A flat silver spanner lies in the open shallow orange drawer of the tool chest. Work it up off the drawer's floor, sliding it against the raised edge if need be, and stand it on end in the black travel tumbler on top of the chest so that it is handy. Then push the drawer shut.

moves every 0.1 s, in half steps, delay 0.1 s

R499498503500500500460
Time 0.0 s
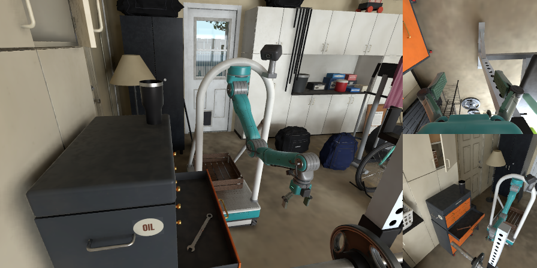C524 R611666430500600500598500518096

R490500502497502499460
R476502500495504498460
R457506502489506496500
R436508505486508493500
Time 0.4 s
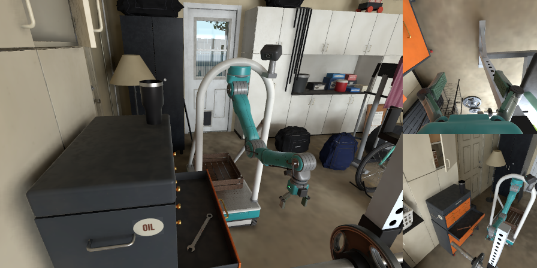C524 R607667430501600497599499516096

R419506511485510491500
R406502517485512491460
R402498521486514493460
R401494524487514495500
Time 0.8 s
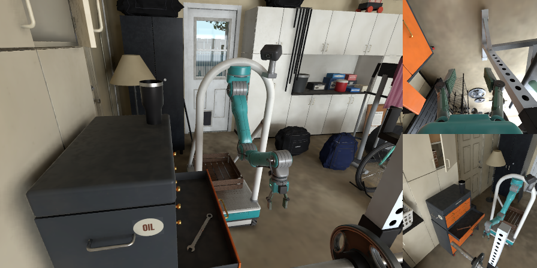C524 R589668432507599485600495508050

R402490526489512496500
R402488526491512495500
R403486523494514496500
R402486521494516496500
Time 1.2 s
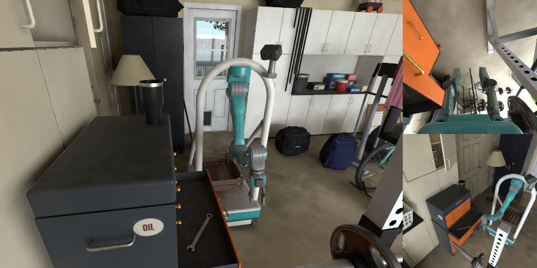C524 R567666438508597477600491498040

R400488517495516498500
R399490511497516497500
R399490505499516498500
R399490500500516500500
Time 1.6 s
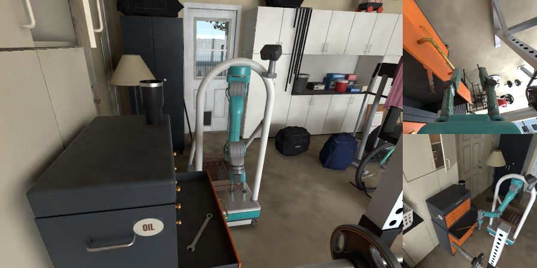C524 R545664440508596472598488486040

R400492498503516501500
R400494493507516501500
R402502488510518502500
R408514481512518503500
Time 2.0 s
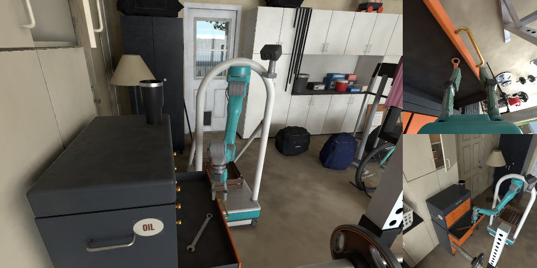C524 R522663439505597475596489474040

R428532472513518505500
R455552465512516508500
R482558471510512508500
R501554478508508507500
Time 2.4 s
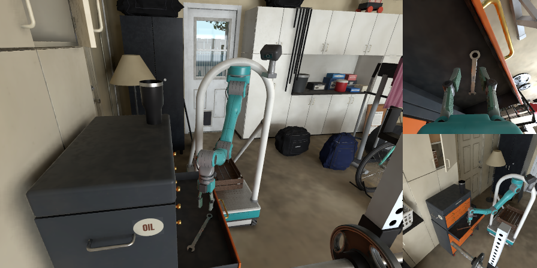C524 R508673432499599485592495461040

R509542487505504506500
R511532495503504505500
R508518498
hold
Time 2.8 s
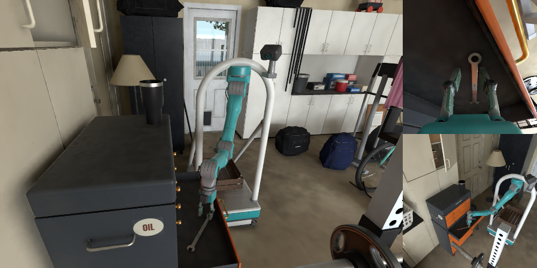C524 R509682429495599489591500458040

R503498501500500500500
hold
hold
hold
R499496503
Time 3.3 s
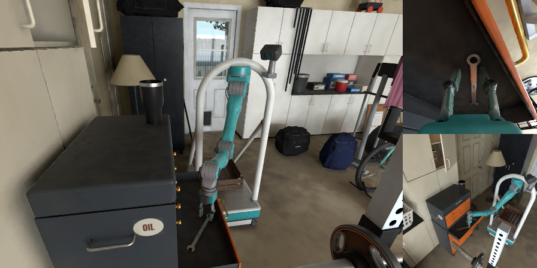C524 R510682429495599489591500458040

R499494503
hold
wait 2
R503498503
R507502501500502500500
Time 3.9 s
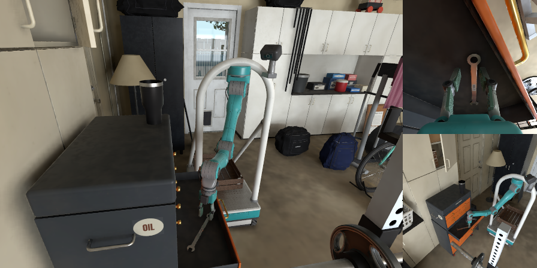C524 R510682429495599489591500458040

R508504498
R508504498500502500500
R504506500
R501508502
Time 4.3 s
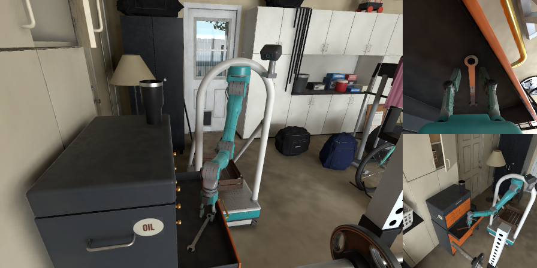C524 R511683429495599489590500456040

R501506502
R501506502
R501506502
R499506503
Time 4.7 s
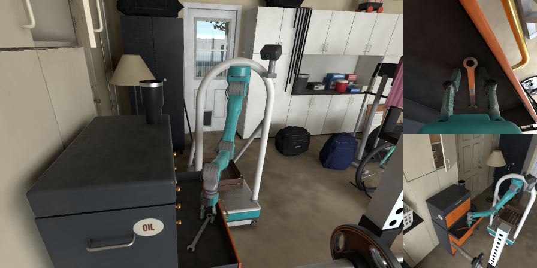C524 R511685429495599489590500456040

R501498502
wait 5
R499498503500500500490
R499498503500500500490
R499498503500500500460
hold
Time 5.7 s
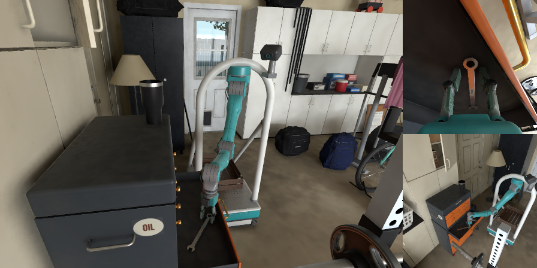C524 R511685429495599489590500456040

hold
R501498502
hold
hold
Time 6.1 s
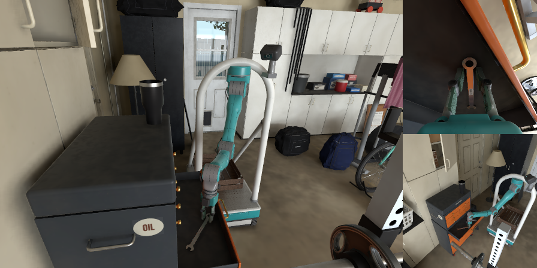C524 R511685429495599489590500456025

R501496502
R501490502
R501482502
R500472500
R500466500
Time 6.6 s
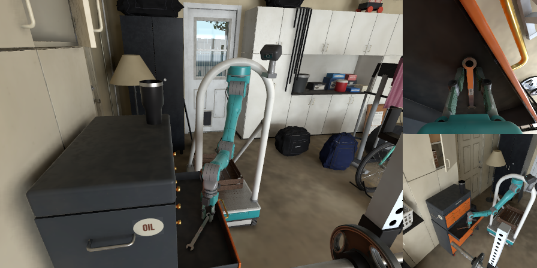C524 R511684429495599490590500456025

R501460502
R501454502
R501450502
R499454503
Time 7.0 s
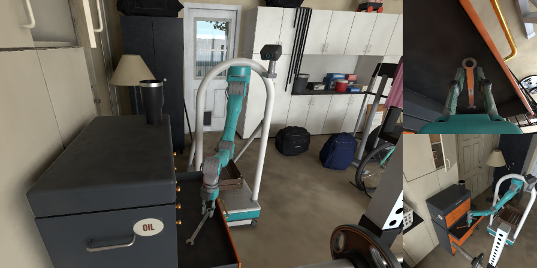C524 R511676429495599489590500456025

R499464503
R501476502
R501486502
R500494500498500501500
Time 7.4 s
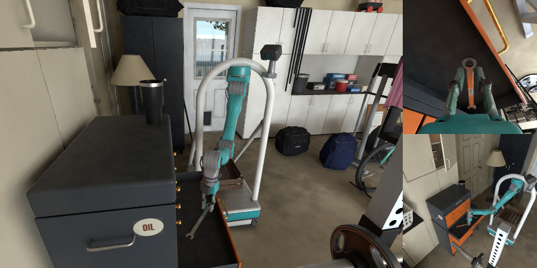C524 R511668429495599490590500456025

hold
R501496502
R499492503
R495478498501494506500
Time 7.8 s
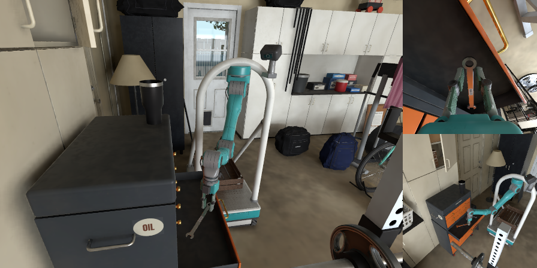C524 R511668429495599489590500456025

R488460492501488511500
R483438486501482517500
R477424484501476522500
R475414483501474526500
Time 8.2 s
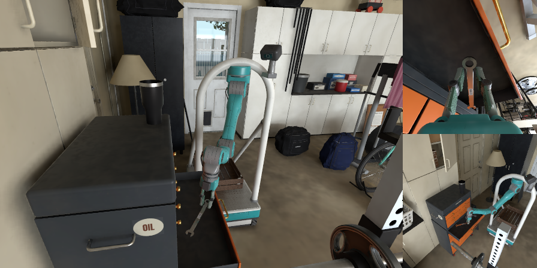C524 R509660427488599489593507464025

R473410484501474526500
R473406484503474525500
R472404487504474527500
R473400488504476527500
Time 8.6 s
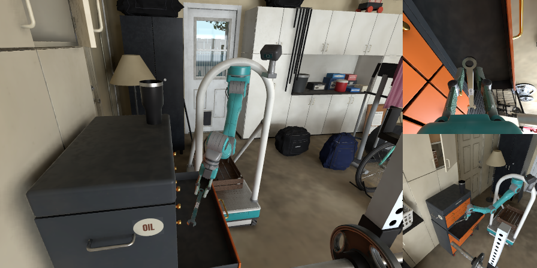C524 R503641423472595486595525484025

R474398488505476526500
R476396491506476528500
R477394493508478527500
R478392495509480524500
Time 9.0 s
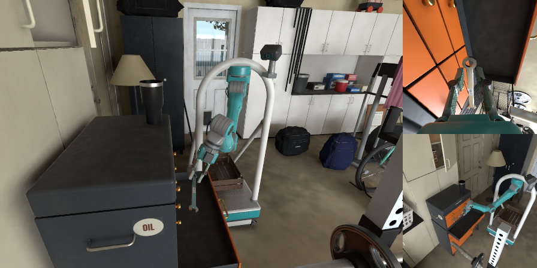C524 R497619420457589484590544503025

R479392498509482524500
R479394503511482524500
R476394505513482523500
R475394507514484520500
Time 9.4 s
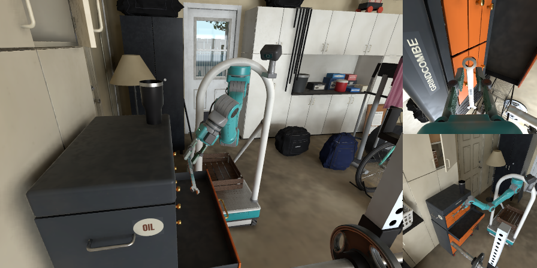C524 R492596419444581483578559520025

R476394511514486520500
R475394514515486519500
R474396516517486518500
R473396519518488516500
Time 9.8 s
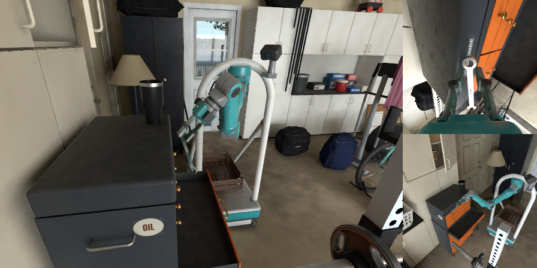C524 R486573421434574485566566537025

R472396521518488516500
R471396524518488516500
R471398524519488513500
R472398526519488513500
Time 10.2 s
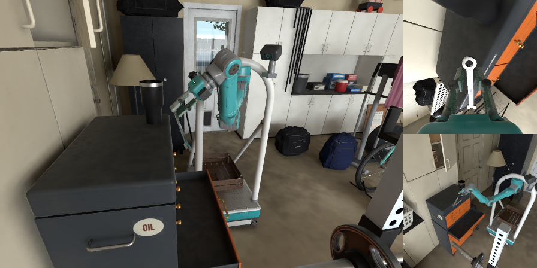C524 R480550425427567489553566552025

R472398530519488513500
R471398533521488512500
R469400534521488512500
R469402534521488512500
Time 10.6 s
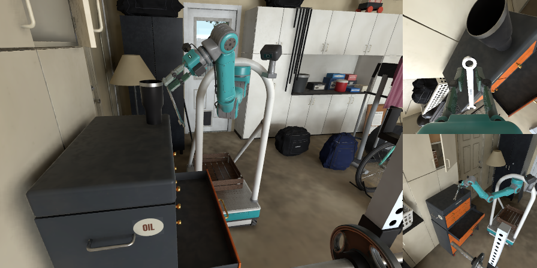C524 R473529431422562493542561567025

R468402537524488513500
R467402539526488512500
R466404542527490512500
R465408543528490513500
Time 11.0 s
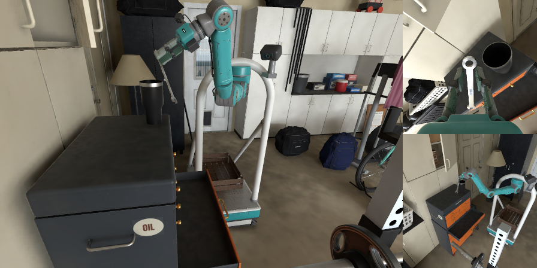C524 R466507438417556497530550581025

R464416541531490514500
R461428540531492514500
R461442540531492514500
R461458535534492515500
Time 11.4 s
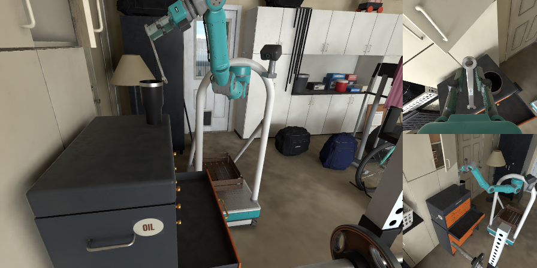C524 R457490447412548503521531593025

R462472533531494514500
R466486531528496513500
R471494527525496511500
R479502521519498509500
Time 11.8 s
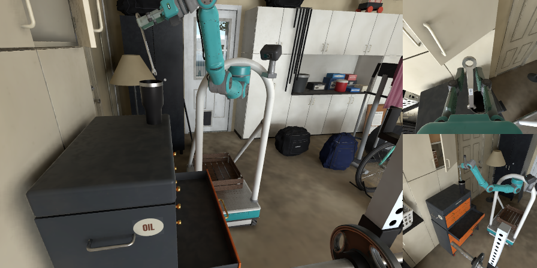C524 R449483454408537509513510599025

R487502515511500506500
R494500507
R500498504501500502500
hold
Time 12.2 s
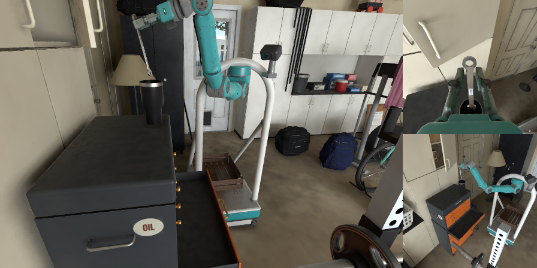C524 R445484456406532511512501599025

hold
hold
R502496504
R503496505
hold
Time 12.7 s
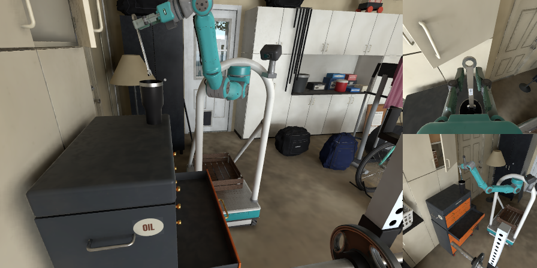C524 R445484456406532511512501599025

hold
R503512503
R503528503
R504548500
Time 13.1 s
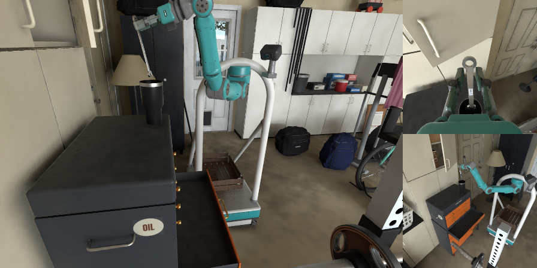C524 R446486456406532511512501599025

R505564502
R507582501
R510592502
R513594500
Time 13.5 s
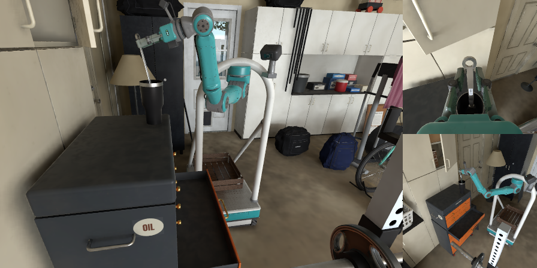C524 R447503456406532510511501599025

R513592500
R510586502
R505576502
R503554503
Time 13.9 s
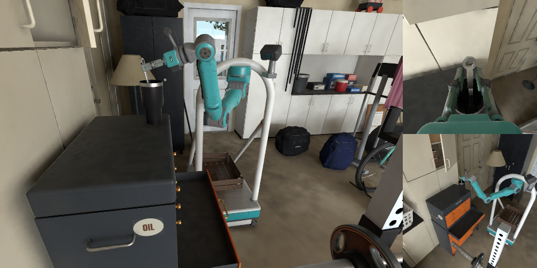C524 R449523456406531511512501599025

R502532504
R502516504
R501510502
R501504502
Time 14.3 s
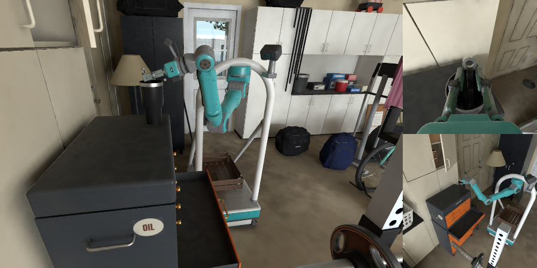C524 R449530455406532511512501599025

hold
R502498504
hold
R502498504500500500513
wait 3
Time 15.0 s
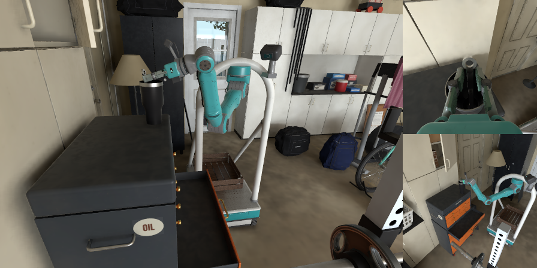C524 R449531455406532511512501599025

hold
hold
R503496503
R516490501
R535482499
